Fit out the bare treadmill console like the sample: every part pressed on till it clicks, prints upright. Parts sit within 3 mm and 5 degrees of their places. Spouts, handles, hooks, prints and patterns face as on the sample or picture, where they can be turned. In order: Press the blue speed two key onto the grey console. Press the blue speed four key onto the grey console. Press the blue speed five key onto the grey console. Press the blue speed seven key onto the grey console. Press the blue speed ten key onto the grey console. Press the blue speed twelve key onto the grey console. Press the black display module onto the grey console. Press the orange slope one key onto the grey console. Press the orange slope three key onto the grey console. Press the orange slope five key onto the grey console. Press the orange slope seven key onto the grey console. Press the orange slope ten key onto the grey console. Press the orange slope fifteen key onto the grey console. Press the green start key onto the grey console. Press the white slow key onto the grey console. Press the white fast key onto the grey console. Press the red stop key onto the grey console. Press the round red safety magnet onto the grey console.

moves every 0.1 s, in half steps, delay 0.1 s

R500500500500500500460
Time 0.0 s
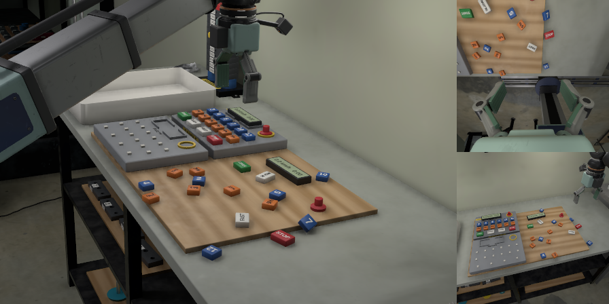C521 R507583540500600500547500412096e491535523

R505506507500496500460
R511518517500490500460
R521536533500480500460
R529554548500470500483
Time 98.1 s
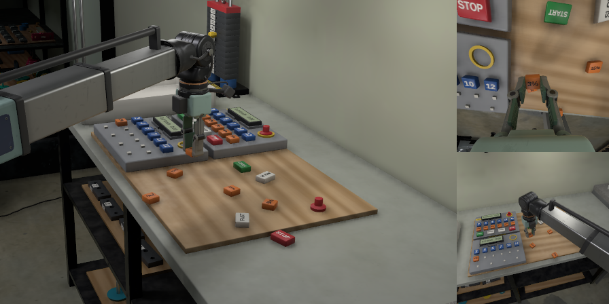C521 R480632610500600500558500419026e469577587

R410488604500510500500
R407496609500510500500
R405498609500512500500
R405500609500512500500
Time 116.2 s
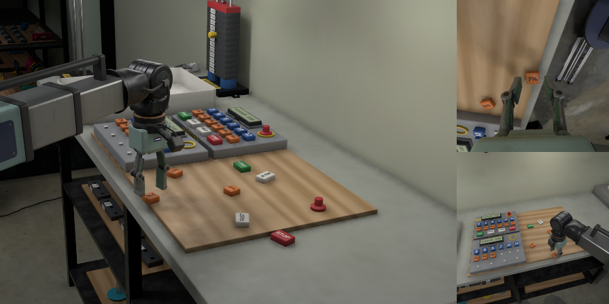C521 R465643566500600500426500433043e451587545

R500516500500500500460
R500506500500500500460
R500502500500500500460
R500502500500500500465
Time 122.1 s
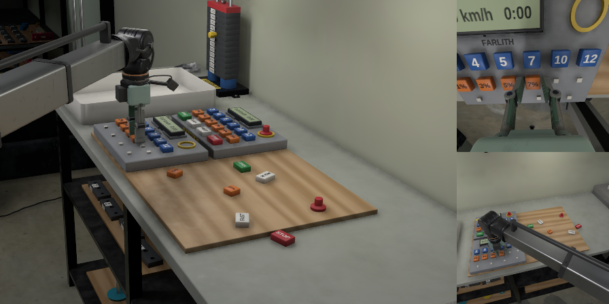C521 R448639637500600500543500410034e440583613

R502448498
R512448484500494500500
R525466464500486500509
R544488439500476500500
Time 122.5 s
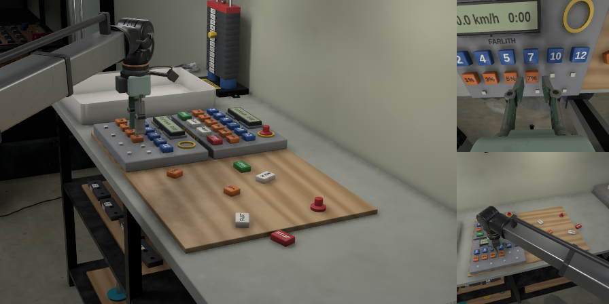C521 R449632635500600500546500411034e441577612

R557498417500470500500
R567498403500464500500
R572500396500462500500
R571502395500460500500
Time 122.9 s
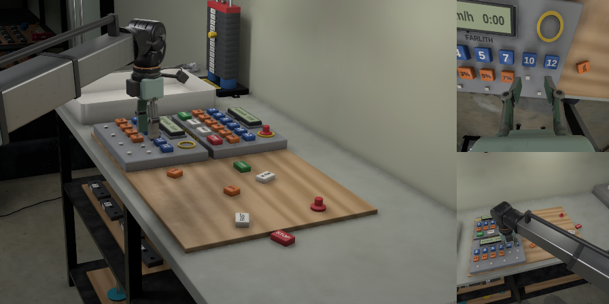C521 R461632620500600500563500422043e449576599

R572508396500462500500
R567512403500464500500
R560520414500466500500
R545532435500472498500
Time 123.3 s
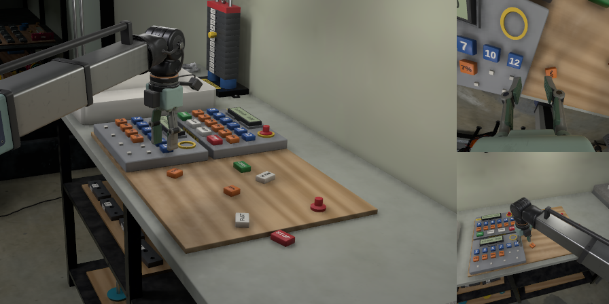C521 R471634605499600501577501436043e458578584

R533542453498480498500
R518536473498488498500
R510522486
R503508495500498500500
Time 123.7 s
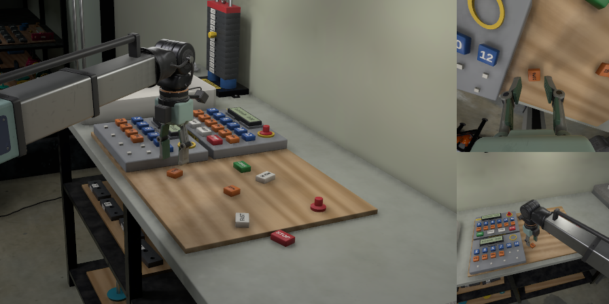C521 R474639600500600500581500442043e462583579

hold
hold
hold
R500514500
R500528498
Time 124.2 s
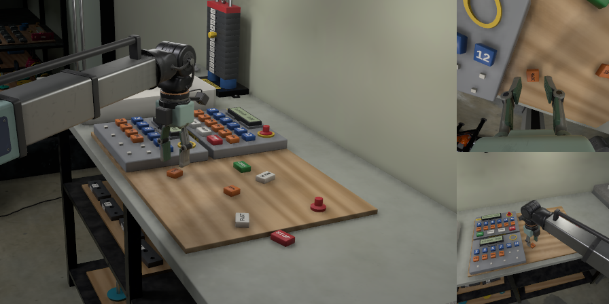C521 R474640600500600500581500442043e462583579

R500538498
R500538498
R500528500
R500516500500500500460
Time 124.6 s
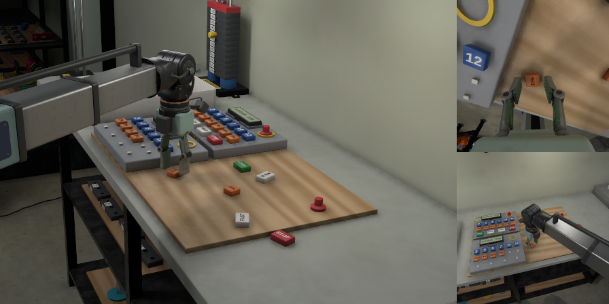C521 R474645600500600500581500442043e462588578

R500508500500500500460
R500502500500500500460
hold
R500500500500500500470
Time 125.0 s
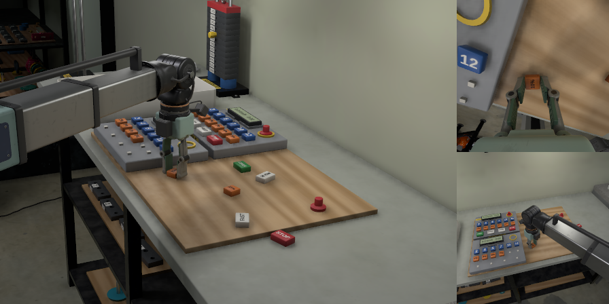C521 R474646600500600500581500442027e462589578

hold
R498496500
R500472500
R498444502500502500500
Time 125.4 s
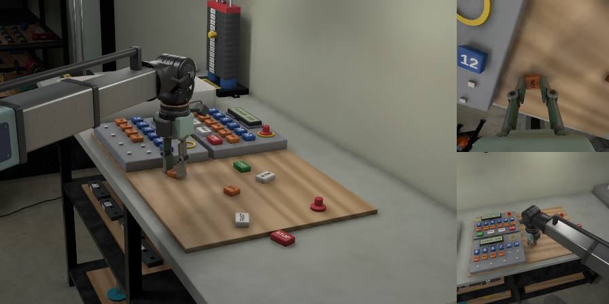C521 R474645600500600500581500442026e462588578

R495422507500516500500
R488418516500532500500
R480438527500556500500
R471460537500576500500
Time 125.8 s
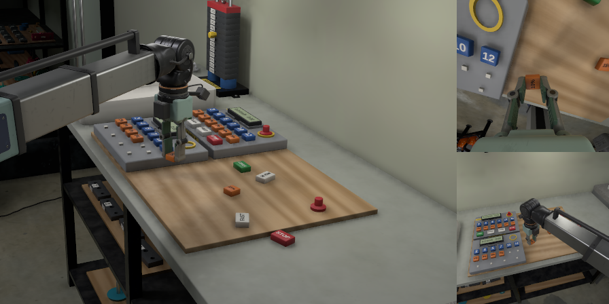C521 R473633602500600500572500431026e460578580

R468482541500590500500
R464492546500596500500
R464498546500598500500
R464500546500600500500
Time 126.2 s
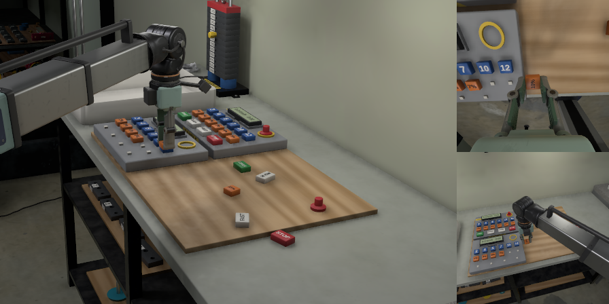C521 R468631609500600500531500405026e456576587

R464500546500600500500
R464500546500600500500
R464500546502600500500
R464500546502600502500
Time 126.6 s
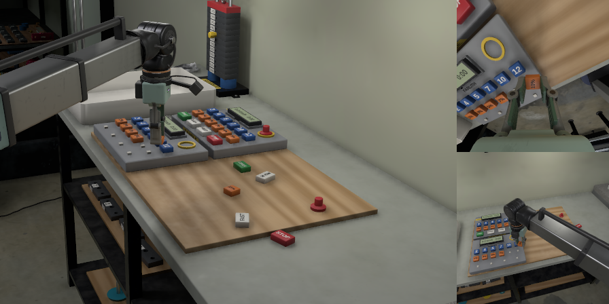C521 R461631617500600500471500404026e451576593

R462500546502600502500
R464500546500598502500
R468500543500594500500
R471502539500586500500
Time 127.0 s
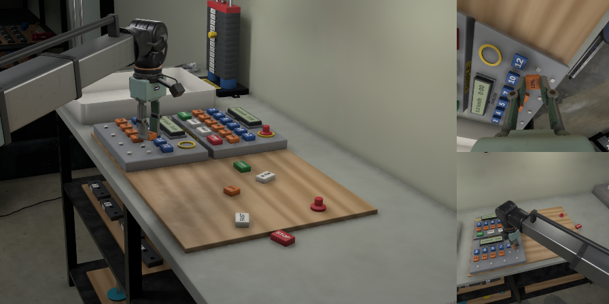C521 R455631624500600500427500432026e446576600

R478508529500570500500
R485514520500552500500
R490514512500532500500
hold
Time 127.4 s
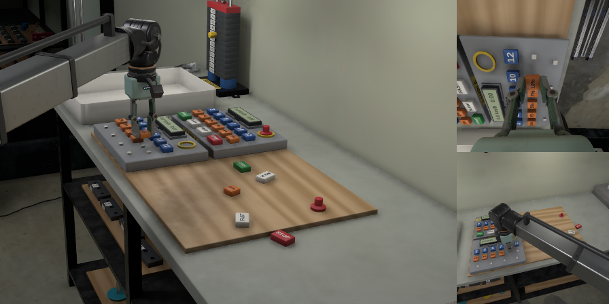C521 R453633627500600500411500455026e444577603

hold
hold
hold
R500512502
R500522502
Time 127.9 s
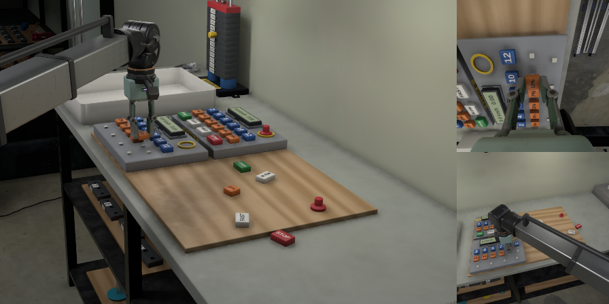C521 R453633627500600500410500457026e443578604

R500528502
R500528502
R500524500
R500522500
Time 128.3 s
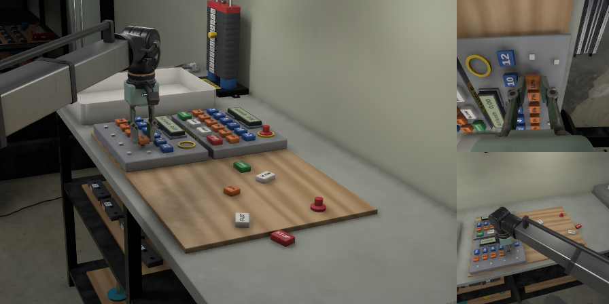C521 R453637627500600500410500457026e443582604

R500520500
R500518500
R500518500
hold
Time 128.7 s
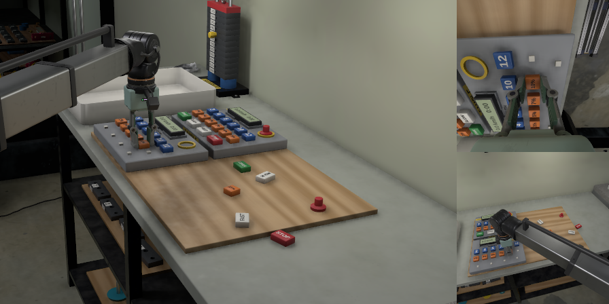C521 R453639627500600500410500457026e443583604

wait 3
R500508500
R500500500
R500498500
hold
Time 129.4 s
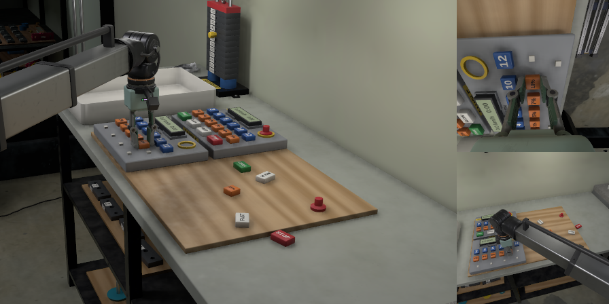C521 R453639627500600500410500457026e443583604

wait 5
R500500500
R500502500500500500510
R500502500500500500508
hold
hold
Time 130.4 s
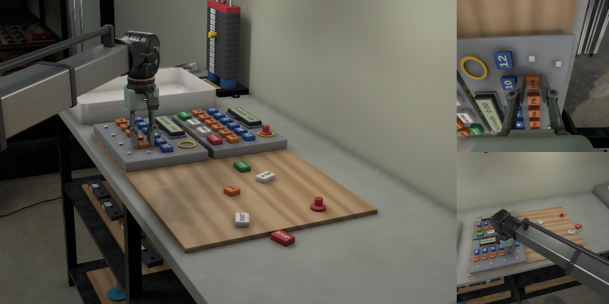C521 R453639627500600500410500457035e443583604

R500496500
R500472500
R502448498
R516448486500498500500
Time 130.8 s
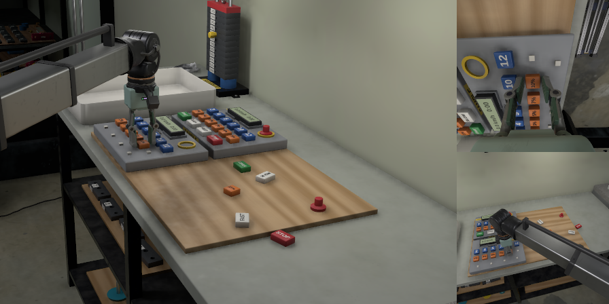C521 R453636627500600500410500457035e443580604

R534466467500496500508
R560488443500492500500
R582498423500488500500
R598500411500486500500
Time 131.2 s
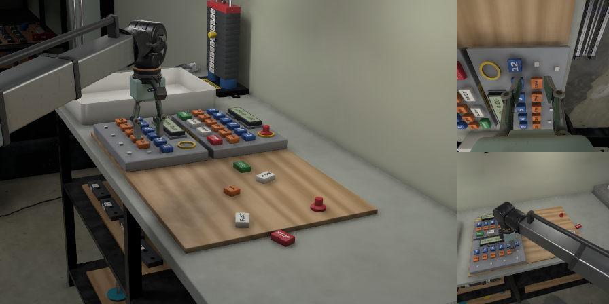C521 R460632620500600500412500453043e450577597

R603500404500486500500
R605500404500486500500
R605500402500486500500
R605500402498486500500
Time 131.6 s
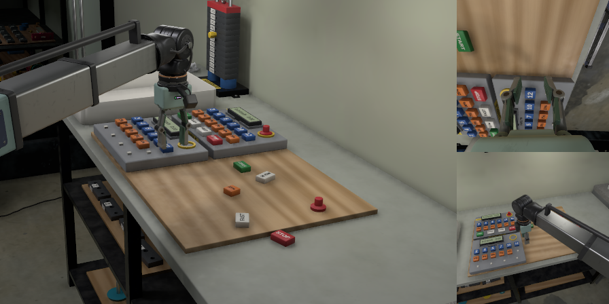C521 R477632605500600501415500447043e464577584

R605500402498486500500
R605502402500486498500
R603506404500486498500
R596520411500486498500
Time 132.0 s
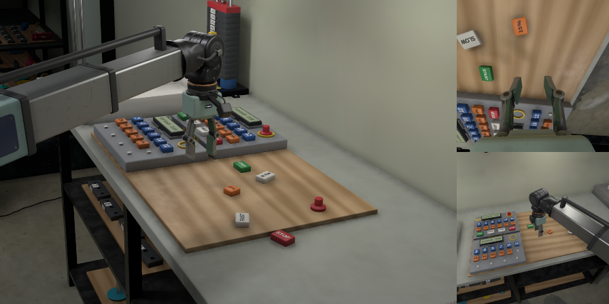C521 R494632590500600500420500440043e479577570

R585532421500486500500
R566538440
R546536457500492500500
R527526476
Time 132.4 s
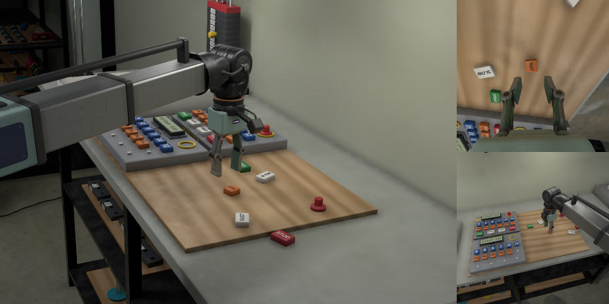C521 R505637580500600501424500435043e489581561

R512514488
hold
hold
hold
R500514500
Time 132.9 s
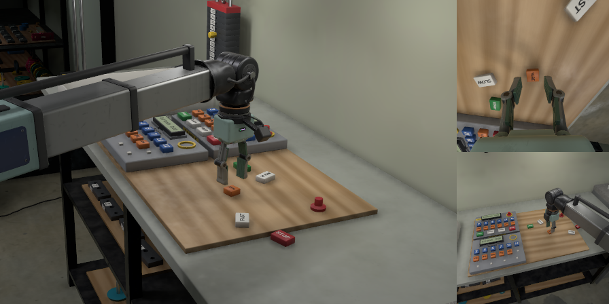C521 R507639578500600500424500434043e490583559

R500528500500498500500
R500538500
R500538500
R500528500
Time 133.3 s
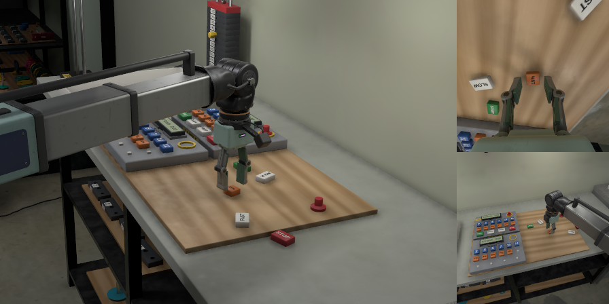C521 R507644578500600500425500434043e490587559

hold
hold
hold
R500500500500500500460
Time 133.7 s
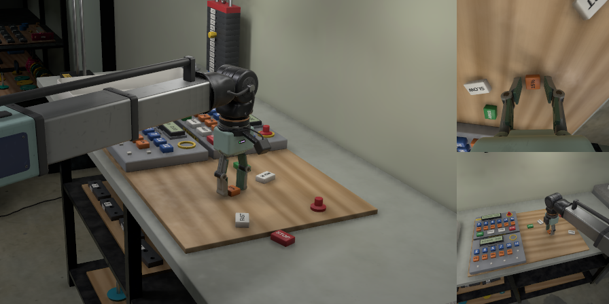C521 R507646578500600500425500434043e490589559

R500500500500500500460
R500500500500500500460
R500500500500500500460
hold
hold
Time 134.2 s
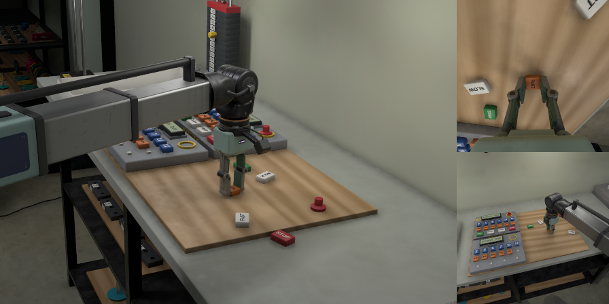C521 R507646578500600500425500434027e490589559

R500496500
R500472500
R496444501
R482422513500502500500
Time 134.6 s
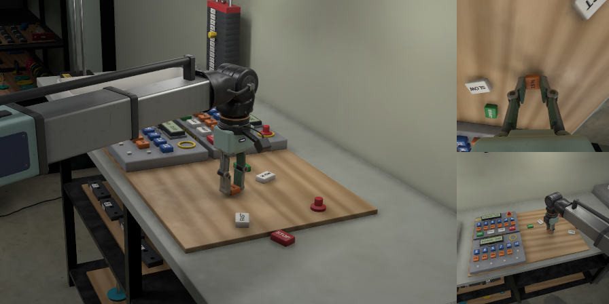C521 R507641578500600501425500434026e490586559

R462418530498506500500
R435438554498510500500
R411460572498514500500
R397482584500516500500
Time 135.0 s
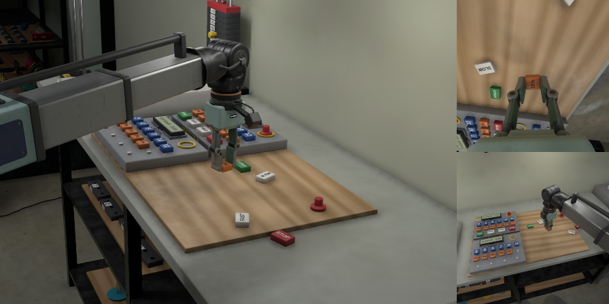C521 R499632585500600500422500437026e483577565

R390494589500518500500
R386498592502518500500
R386500592500518500500
R386500592500518500500
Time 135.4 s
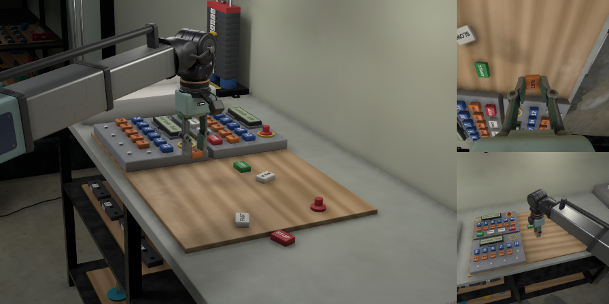C521 R481631598501600500417500445026e467576578

R388500591500518502500
R395500584500516502500
R408502574502516502500
R430508557502512500500
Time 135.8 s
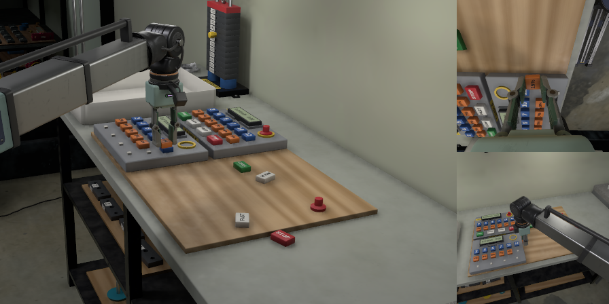C521 R464631612500600499412500453026e453576590

R449514540502510500500
R471514524
hold
hold
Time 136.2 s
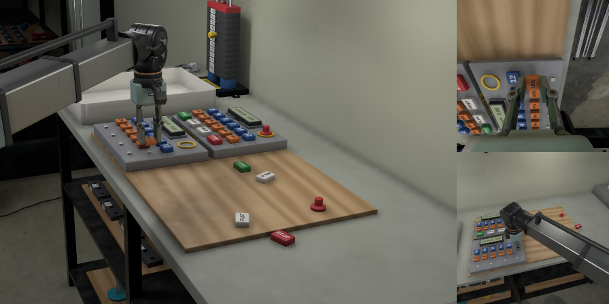C521 R458633617500600500410500457026e447578594

hold
hold
R500512500
R500522498
R500528498
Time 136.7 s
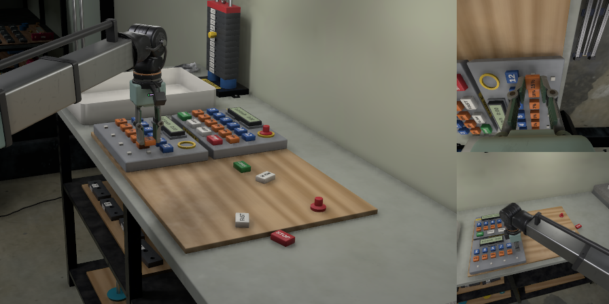C521 R458634617500600500410500457026e447579594

R500528500
R500524500
R500522500
R500520500
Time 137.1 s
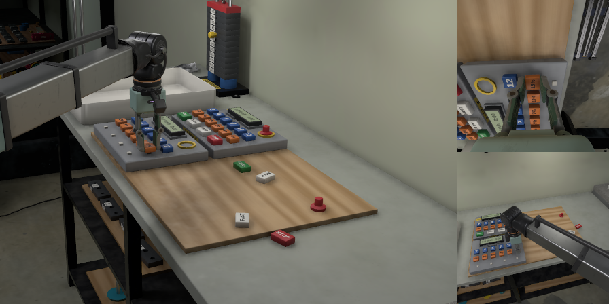C521 R458638617500600500410500457026e447582594

R500518500
R500518500
hold
hold
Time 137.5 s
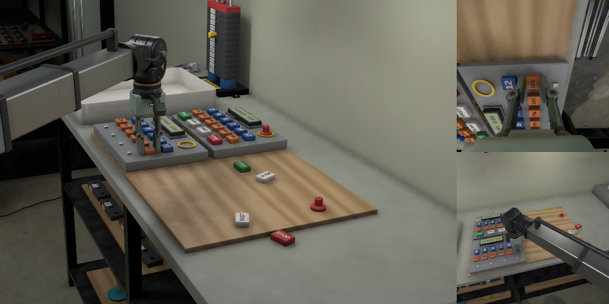C521 R458639617500600501410501457026e447583594

hold
hold
R500508500
R500500500
R500498500
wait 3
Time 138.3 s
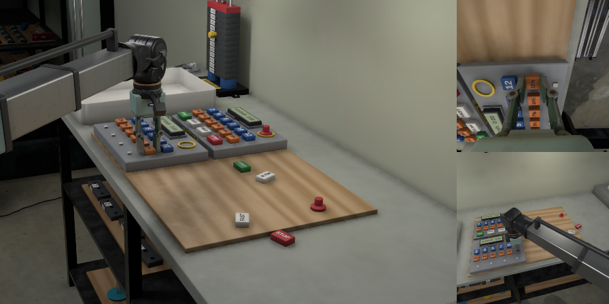C521 R458639617500600500410500457026e447583594

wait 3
R500500500
R500502500498500500510
R500502500498500500508
hold
R500502500500500500500
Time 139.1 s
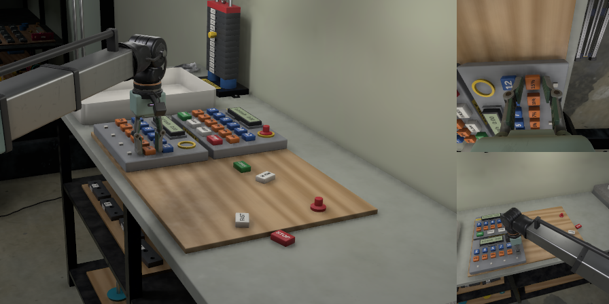C521 R458639617500600500410500457035e447583594

R500496500
R500472500
R502448500
R520448497
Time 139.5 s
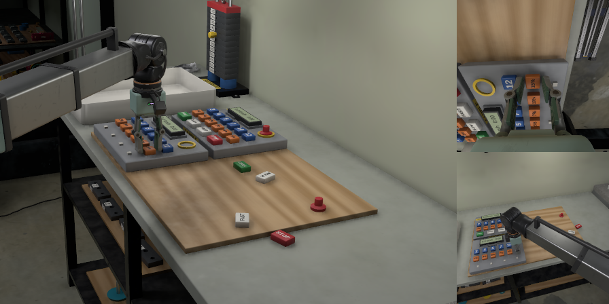C521 R458636617500600500410500457035e447580594

R542466496500500500508
R574488493
R602498491500498500500
R618500489
